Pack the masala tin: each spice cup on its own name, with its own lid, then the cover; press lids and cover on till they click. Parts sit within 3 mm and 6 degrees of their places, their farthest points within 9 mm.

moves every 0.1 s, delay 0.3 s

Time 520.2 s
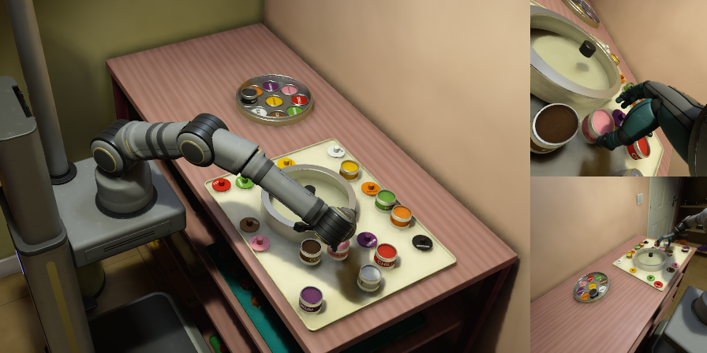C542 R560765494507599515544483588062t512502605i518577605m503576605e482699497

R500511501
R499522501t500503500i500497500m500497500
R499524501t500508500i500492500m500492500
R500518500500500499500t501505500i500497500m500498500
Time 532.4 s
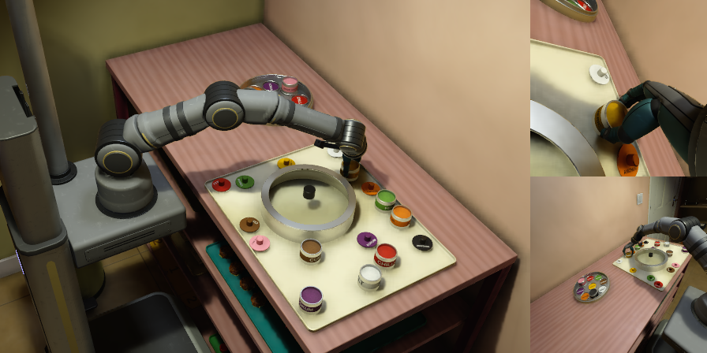C542 R574772563500600500544500590041t513513604i515568605m503567605e491702530

R470477547t500514498i500490499m500498500
R465486553t499507499i500494500m501500500
R464492555t499504500i500496500
R463496556t500503500i500497500m501500500
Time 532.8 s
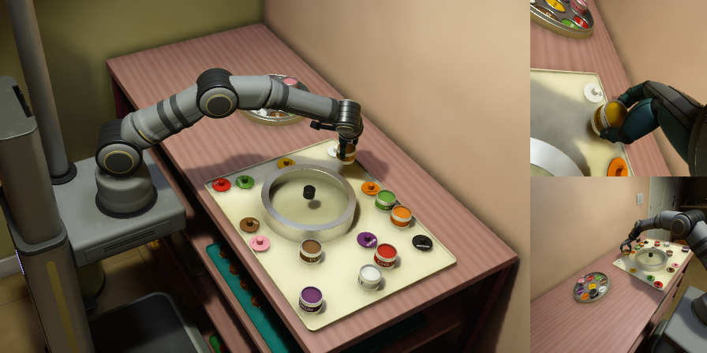C542 R569761571500600500544500590042t513512605i517568605m503567605e486694533

R464498556t501507499i500494499m500498499
R464499556t502517497i499488498m500495499
R464500556t503530492i499479496m500490498
R464500556t504538487i499474493m500487497
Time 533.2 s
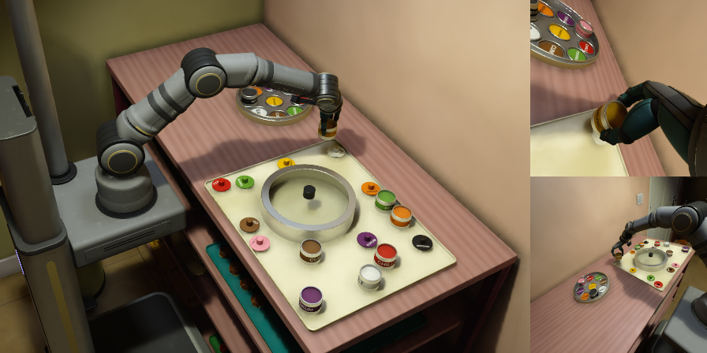C542 R557758591500600499544500590045t512511605i518569606m504569605e479687540

R464500556t504535489i499475494m500489497
R464500556t503532491i499477495m500488498
R464501555t503525494i499481497m500491499
R465502554t502518497i500486498m500494499
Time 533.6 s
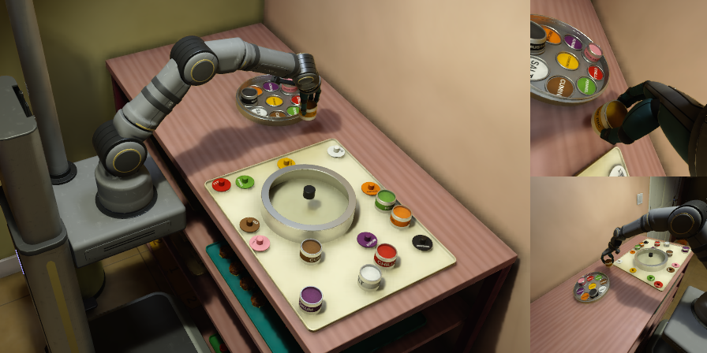C542 R545758612500600499544500590042t512513604i518568605m503567605e473685549

R467504551t501514498i500489499m501496499
R472506543t500510499i500492499m501497499
R478507533t500508499i500493499m500498499
R487504519t500507500i500494500m500498500
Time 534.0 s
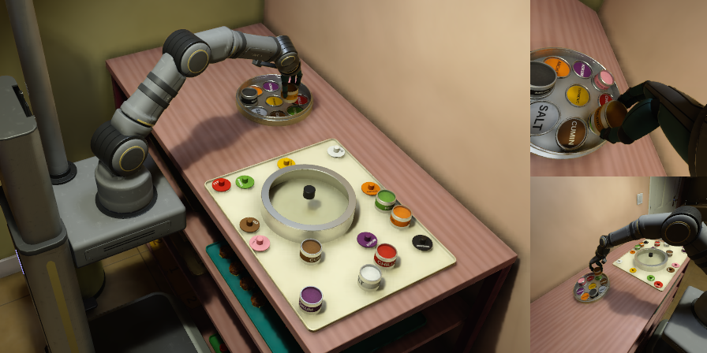C542 R533758632500600499544501590043t513512605i518568605m503567605e468687559

R495502508t501512499i499491499m500496500
Rt501520497i499486498m500494499
Rt502530493i499480496m500491498
hold
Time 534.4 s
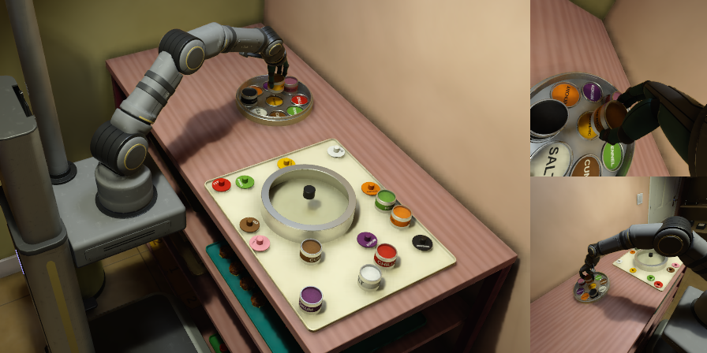C542 R525761646500600499544501590044t513510605i518568605m503567605e465691566

R500499499t502527493i499482496
Rt502523495i499484497m501493498
Rt502518497i500488498m501495499
R501499498t501514498i500490499m501496499
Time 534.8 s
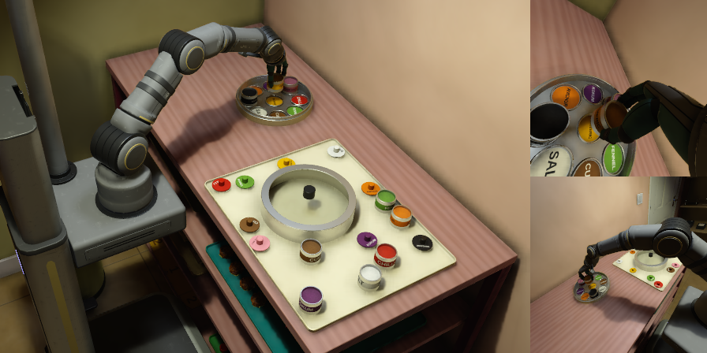C542 R524761647500600500544500590042t513512605i518567605m503567605e465691566

Rt501510499i500492499m500498500
Rt500508499i499494499
hold
Rt501514498i499490499m500496499
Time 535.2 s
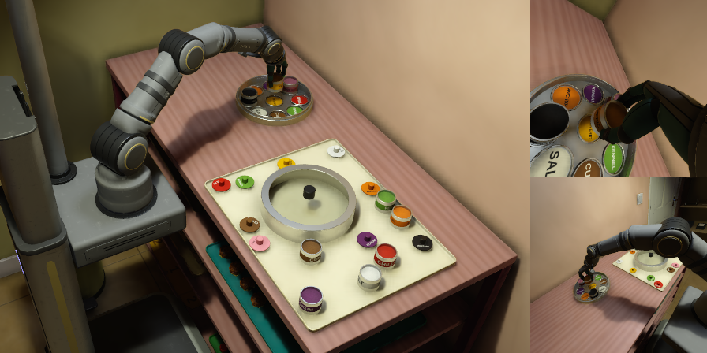C542 R524761647500600500544500590043t513511605i518567605m503567605e465691566

Rt502522496i500485498m501493499
R500505499t502529493i500480496m501491498
R501516498t502528493
R501524497t502525494i499482497m500492498
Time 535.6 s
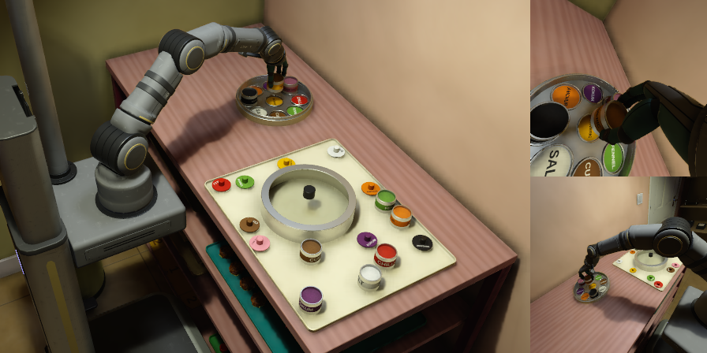C542 R525761646500600500544500590044t513511605i517568605m503567605e465691566

R501525498t502522496i499485498m500493499
R501520498t501517497i499488498m500495499
R500514499t501513498i499491499m500497499
R501509499t500507500i500495500m500498500
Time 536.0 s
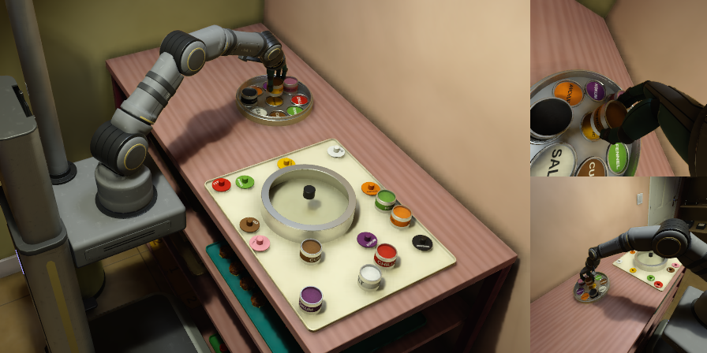C542 R525765646500600500544500590042t513512604i518567605m504567605e466692567

R500505499t500501500i500499500m500499500
R500503499t500499500i500501500m500501500
Ri500501500m500501500
Rt500499500i500502500m500502500
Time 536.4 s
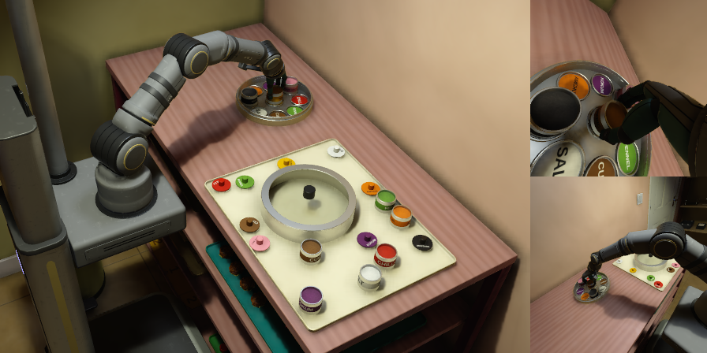C542 R525772646500600500544500590044t513511605i518568606m503567605e467694567

Rt500498500i500503500m500503500
Rt500493500i500506500m500506500
Rt500495500i500504500
Rt500497500
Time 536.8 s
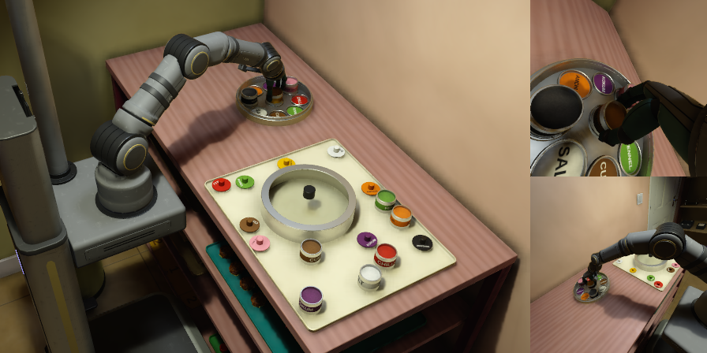C542 R525773646500600500544500590048t513509605i518570606m503569605e468695567

R501493499e496498502
R501481499
R501466496t500498500i500503500m500503500
R502455490500501500500
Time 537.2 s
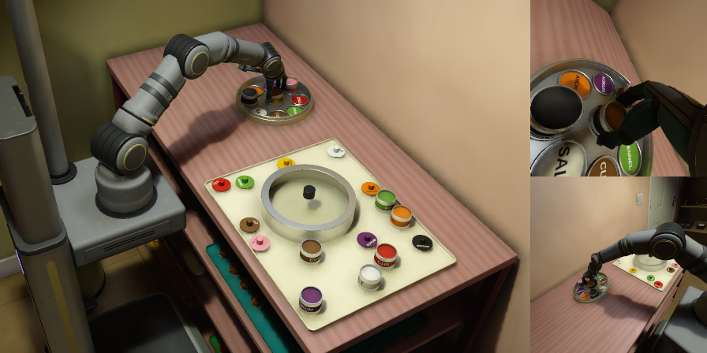C542 R525773646500600500544500590058t513504605i518574606m503574605e468695567

R504458476500502501500
R507472458500503501500
R509487443500504500500
R511495436500504500500
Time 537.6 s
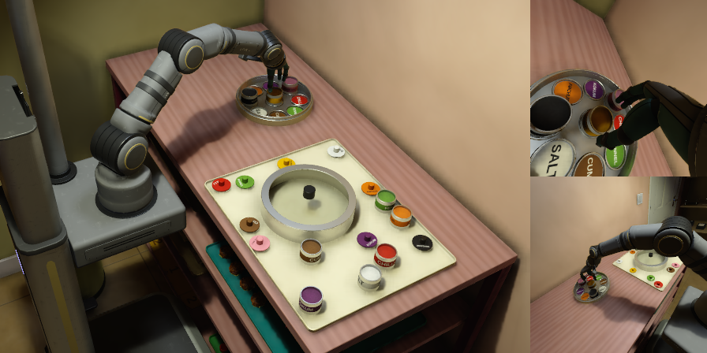C542 R525760644500600500545500589062t513502605i518577606m503577605e465690566

R511499434500504500500
R511500434499504500500
R510500435499504500500
R510499436499504501500
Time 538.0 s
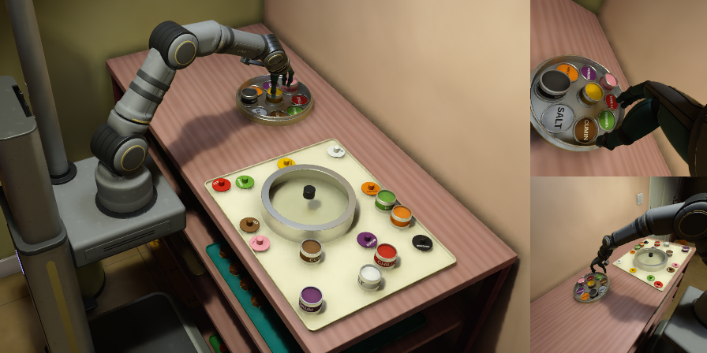C542 R528755624500600500549500587062t513502605i518577606m503577605e462680554

R511500435500504501500
R511500435500504501500
R511500435500504500500
R511500436499504500500
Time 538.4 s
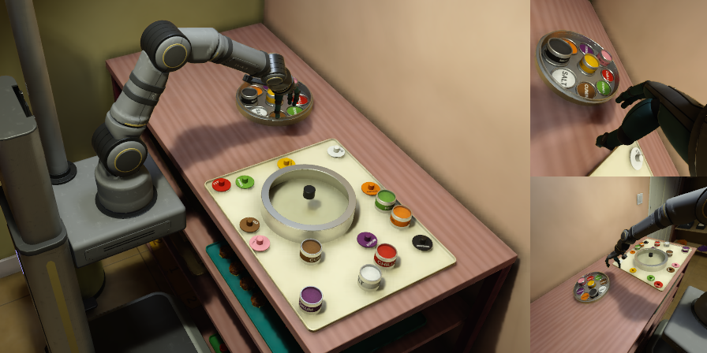C542 R530755600500600500553500585062t513502605i518577606m503577605e459673542

R511500435499504500500
R511500435499504500500
R511500435500504500500
R511500436500504501500
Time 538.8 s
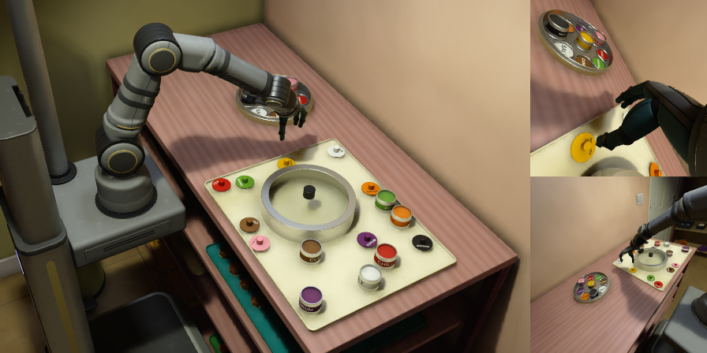C542 R533755577500600500558500582062t513502605i518577606m503577605e456670533

R511500436500504501500
R511500435500504500500
R511500435499505500500
R511500435499504500500
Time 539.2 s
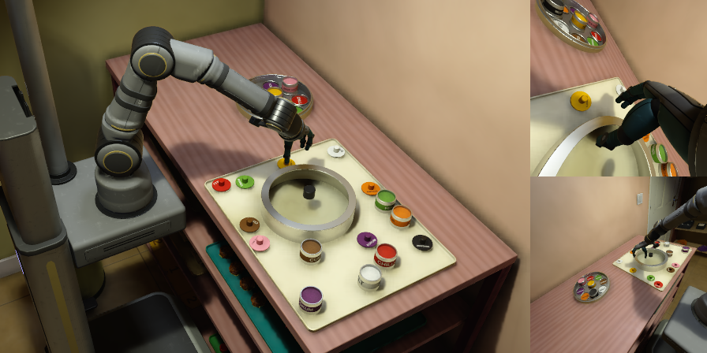C542 R536755553500600500562500579062t513502605i518577606m503577605e455669527

R511500436499504500500
R511500436500504500500
R511500436500505500500e517509488
R511500435500505500500
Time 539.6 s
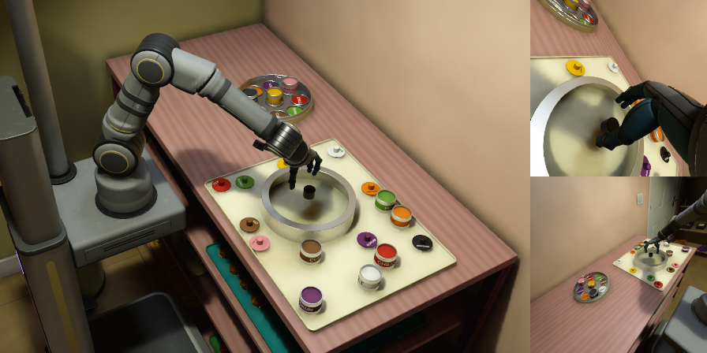C542 R539755530500600500566500576062t513502605i518577606m503577605e457670523

R510505438500504500500
R509514443500504500500
R507523455
R505528472499502500500
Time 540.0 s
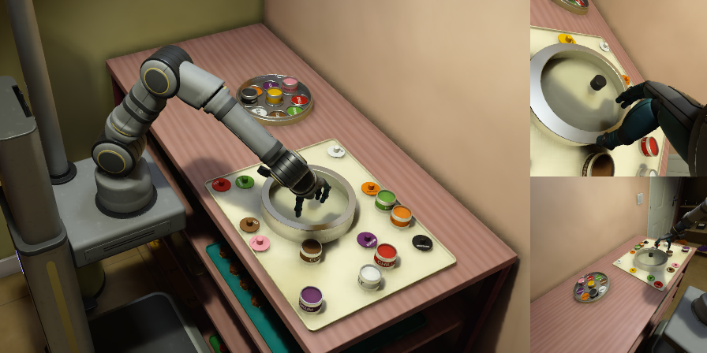C542 R542755506500600500570500572062t513502605i518577606m503577605e463673518

R503524487
R501514496499501500500
R500505499
hold
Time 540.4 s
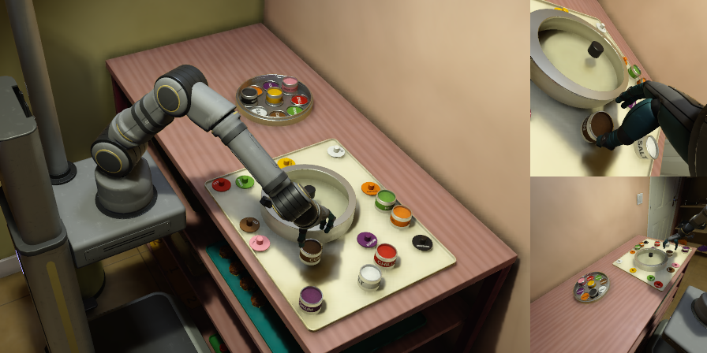C542 R544764491500600500572500570062t513502605i518577606m503577605e470679511

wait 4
R501500502
hold
hold
hold
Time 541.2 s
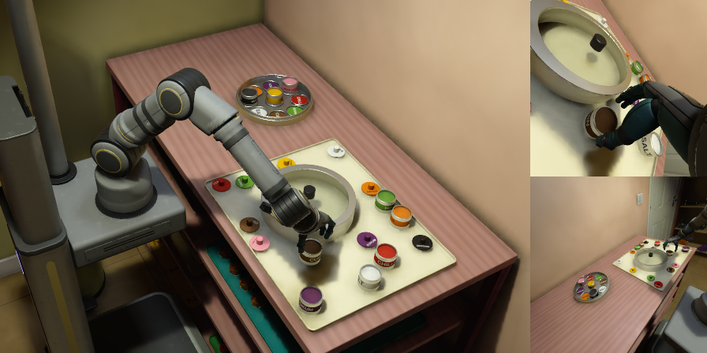C542 R544766490500600500572501569062t513502605i518577606m503577605e472680510

R500507500
R499514500501500500500t500502500i500499500m500497500
R499516500t500507500i500493500m500492500
R500513501t500511500i500489500m500489500
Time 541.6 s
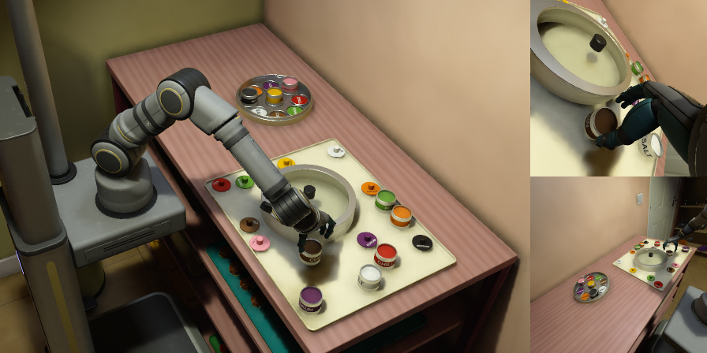C542 R544766491500600500572501569062t513502605i518577606m503577605e472680510

R500508501m500495500
Rt500498500i500496500m500496500
Rt500508499i499495499m500496499
Rt502531492i499481496m501489497
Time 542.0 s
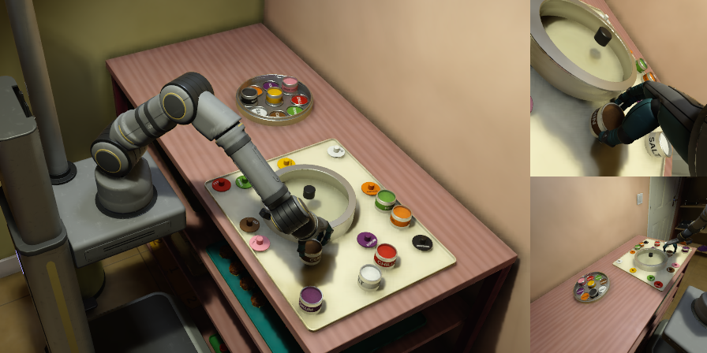C542 R544771491500600500572500569047t513509605i518569606m503568606e473682509

Rt505549479i499469490m501483495
R500498500t506549477i499468489m501482494
R501490501t504542483i499472491m500485495
R501479501t503535489i500476494m500487497
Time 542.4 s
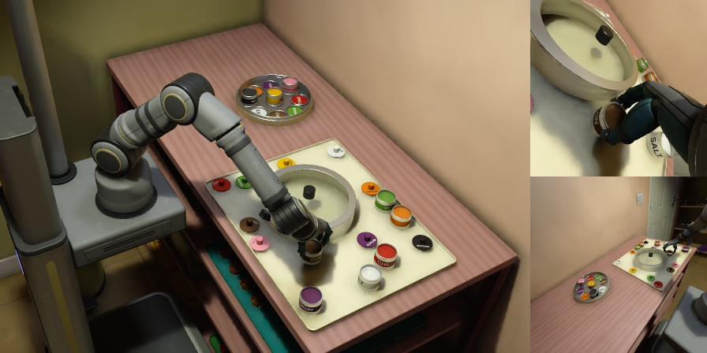C542 R544772491500600500572500569042t513512604i518566605m503567605e474682508

R500464501t502528493i501481497m501490498
R499454505t501520496i500487498m501493499
R497453518t500512498i499492499m501496499
R495459535t500506499i499496499m500497499
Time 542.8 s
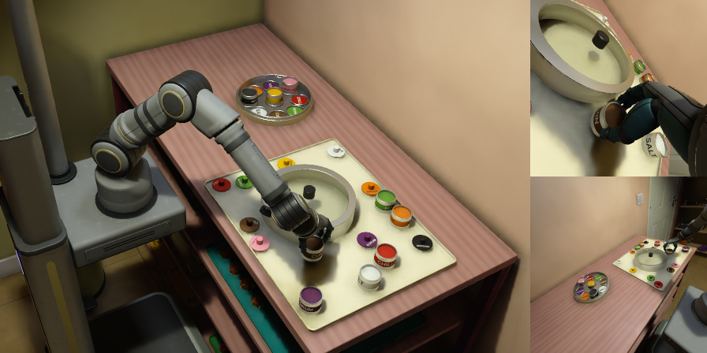C542 R544767491500600500572500569042t513512605i518566605m503567605e473681509

R492472551t500503500i499498500m500498500
R491484559t500502500i500499500m500499500
R490493562t500508500i500496500m500497500
R490498563t501517498i500490499m500494499
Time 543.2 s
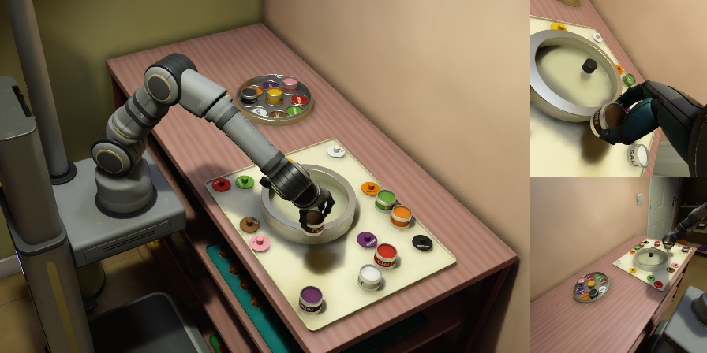C542 R543752499500600500572500569044t513510604i518567605m503568605e465675514

R490499563t502529493i499482496m501489497
R490500564t502533491i499479496m501488497
R490500563t502532491i499479495m501487497
R490500563t501526494i499482497m500488498
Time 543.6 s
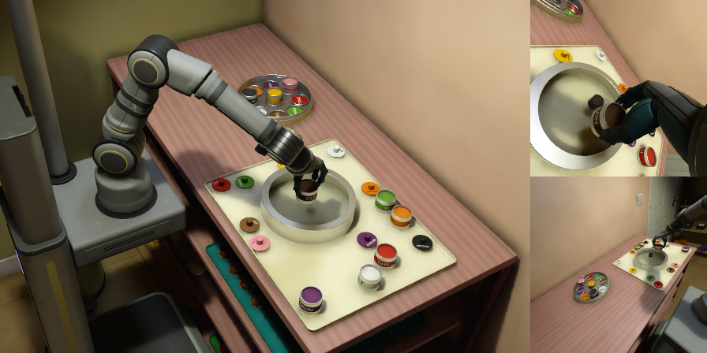C542 R540749521500600500572500569043t513511605i518567605m503567605e457669521

R490499563t501519496i500487498m500490498
R490499563t500514498i500490499m500492499
R490499564t500511498i500493499m501494499
R491499563t500509499i499495499m501495499
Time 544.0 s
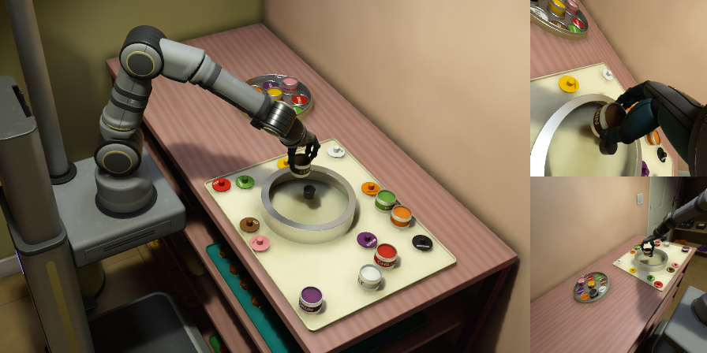C542 R537749544500600500572500569042t513512605i518566605m503567605e451667526

R491500563t500507499i499496499
R490500563m500496499
R490500563t501512499i500494500m500495499
R490499563t501519497i500490499m500493498
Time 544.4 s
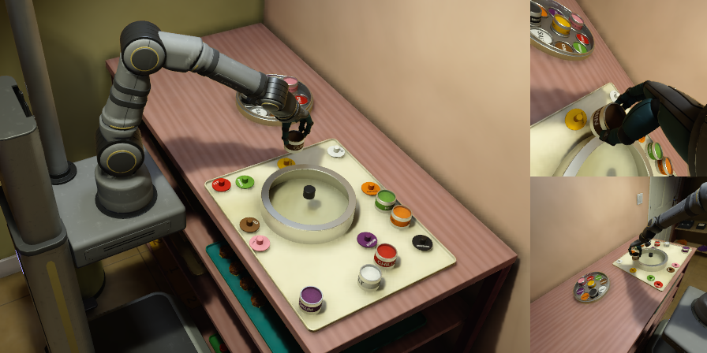C542 R535749567500600500572500569044t512510604i518566605m504567606e450667530

R490499563t502524496i499486498m500491498
R490499563i499487498
R490501563t501520497i499488498
R491505562t501517498i500490499m501492499
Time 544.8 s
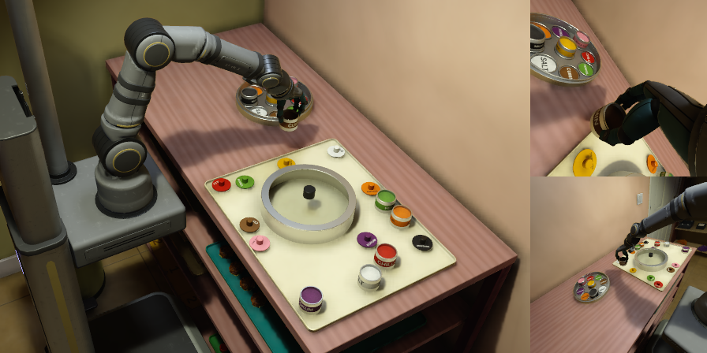C542 R532749590500600500572500569043t513510604i518566605m503566605e452669536

R491511559t501514498i500492499m501493499
R492518553t501512499i500494499m500494499
R494523538t501510499i499495499m500495499
R496525523t500509500i499496500
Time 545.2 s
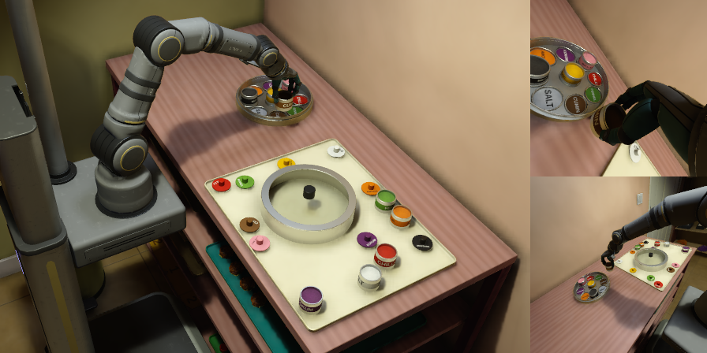C542 R529750614500600500572500569043t513510604i518566605m503566606e455672546

R498517510t500510499i499495500
R500508503t500514498i500493499m500494498
Rt501520497i500489498m501492498
hold
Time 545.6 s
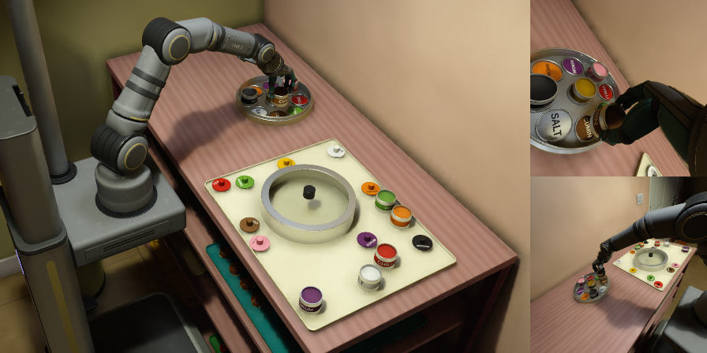C542 R527758627500600500572500569044t513510605i518566606m503566606e458679557

Rt500518497i499490498
R500499499t500516498i499491499m500493499
Rt500515498i499492499
hold
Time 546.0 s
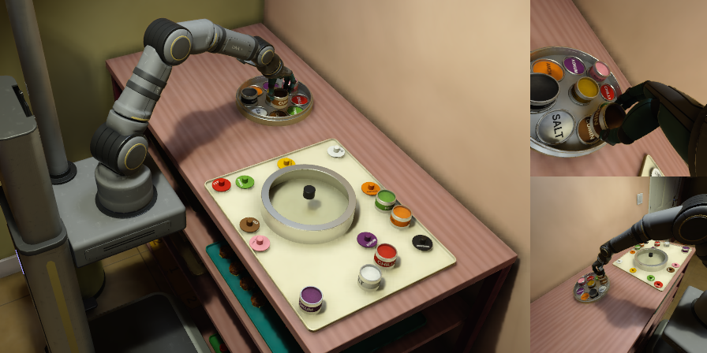C542 R527760627500600500572500569043t513510605i518565605m503566605e459680558

R500499498i500492499m500494498
Rt501514498i500493499
Rt501513498
Rt501515498i499492499
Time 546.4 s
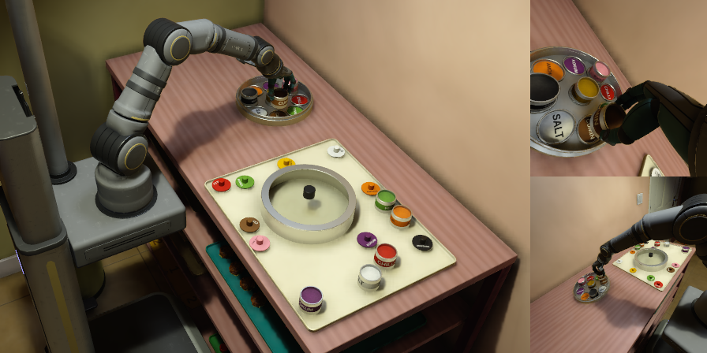C542 R527760627500600500572500569043t513510605i518566605m503566606e459680558

Rt501517498i499491499m501493499
Rt501518498i499490499
R501505499t501518497
R501517500t500517497
R500525500t500514498i500492498
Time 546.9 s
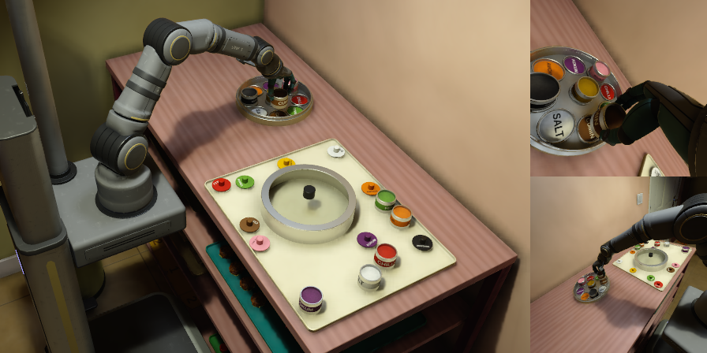C542 R527760627500600500572500569043t513510604i518566605m503566605e458680558

R500526500t500512499i500493499m500494499
R500520499t500511499i500494499
R500514499
R500509499t500506500i500497500m500497500
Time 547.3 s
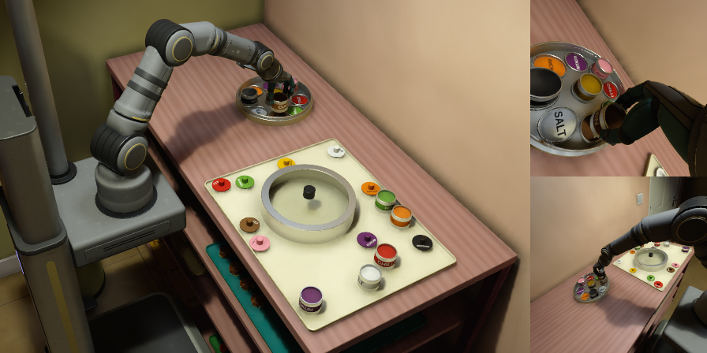C542 R527765627500600500572500569043t513510604i518566605m503566606e460681559

R500506499t500501500i499500500m501500500
Rt500499500i500501500m500501500
Rt500499500i500502500m500502500
Rt500498500i500502500m500502500
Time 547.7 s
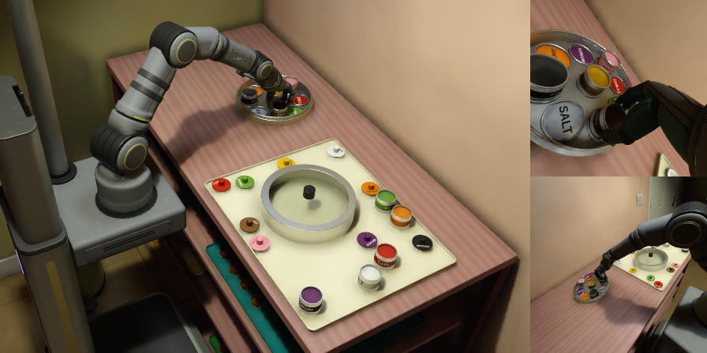C542 R527771627500600500572500569044t513510605i518566605m503566606e461683560

Rt500498500i500503500m500503500
Rt500495500i500506500m500506500
R501500500t500497500
Rm500503499
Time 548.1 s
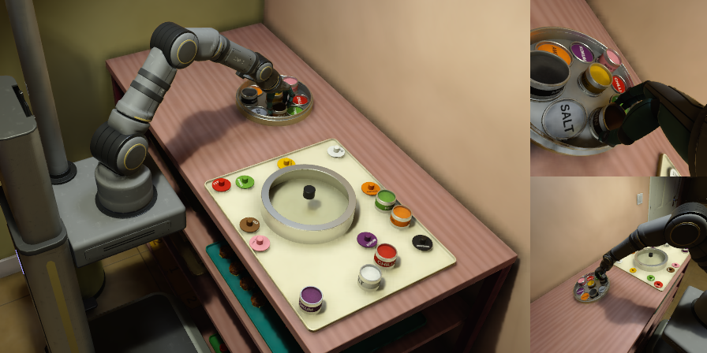C542 R527772627500600500572500569048t513508605i518568605m503569606e462683560

R501494499
R501482498
R504472489500502500500t500497500i500503500m500503500
R509468474500503500500
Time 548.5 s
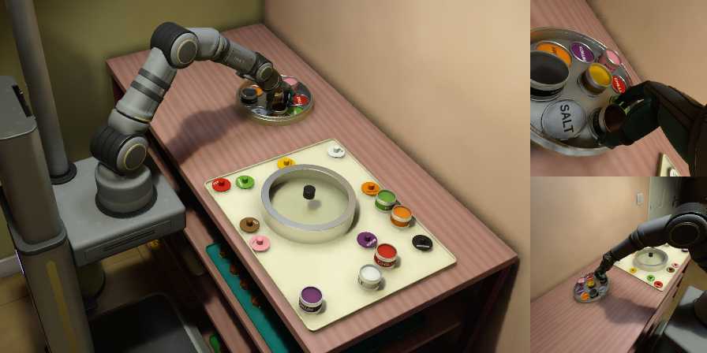C542 R527772627500600500572500569057t512504605i518574605m503574606e462684561

R515471458500505500500t500498500
R519479447500505500500
R521487443500506500500
R522493441499506501500
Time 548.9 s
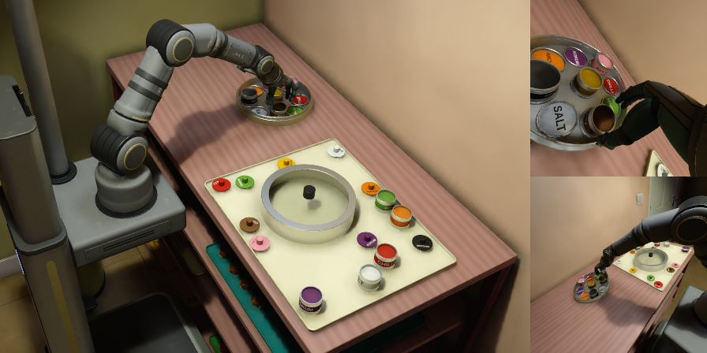C542 R528764624500600500574500568061t512502605i518576605m503576605e460680557

R522497440499506501500
R523499439499506500500
R523499439500506500500
R522499440500505500500
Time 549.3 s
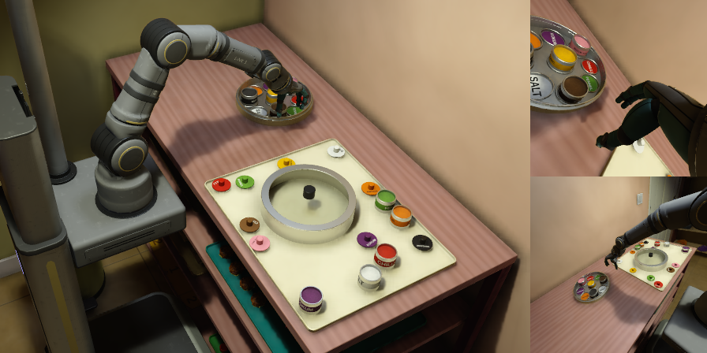C542 R535758604500600501578499562062t512502605i518577605m503577605e459674546

R522500440500505500500
R522500440500506500500e504499483
R522500440500506500500
R522500440499506500500
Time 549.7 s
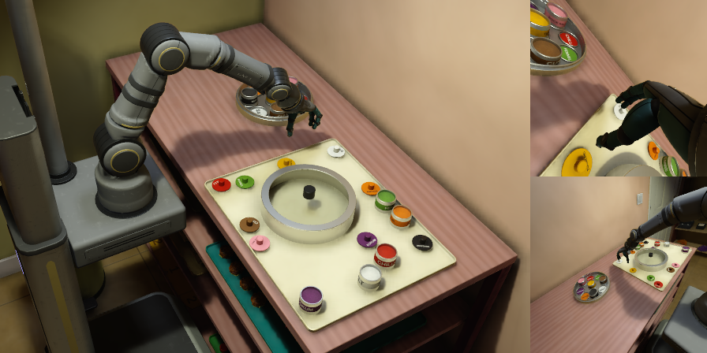C542 R542757581500600500582500557062t512502605i518577605m503577605e460672536

R522500440499506500500
R522500440500506500500
R522500440500506500500
R522500440500506500500
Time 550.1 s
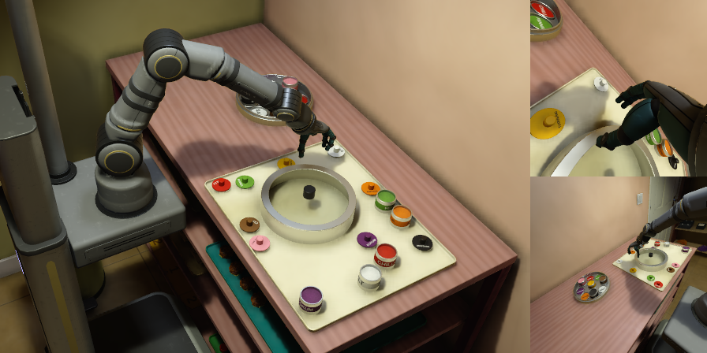C542 R549757559500600500586500551062t512502605i518577605m503577605e461672530

R522500441499506500500
R522500440500506500500
R522500440500506500500
R522499440500506500500
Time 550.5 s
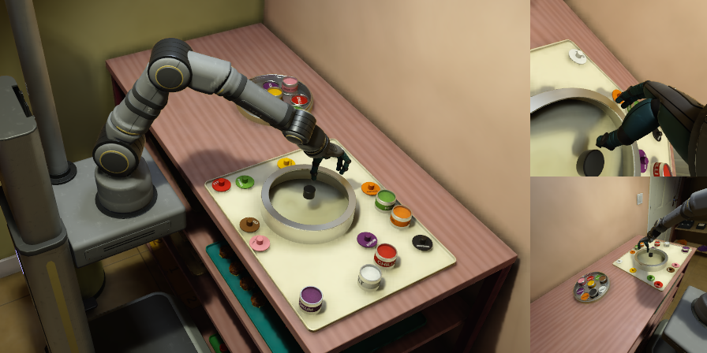C542 R556757538500600500590500544062t512502605i518577605m503577605e465673523

R522500440499506500500
R522500440499506500500
R522502440500506500500
R522504441500506499500
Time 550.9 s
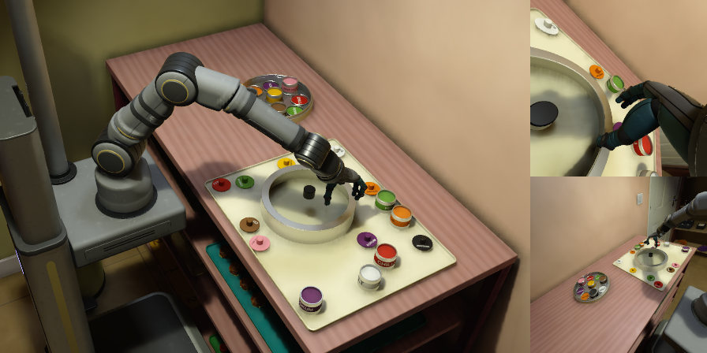C542 R563757516500600500593500537062t512502605i518577605m503577605e470678517

R521508442500506499500
R520513445500505499500
R518517453500505500500
R514519463499504500500
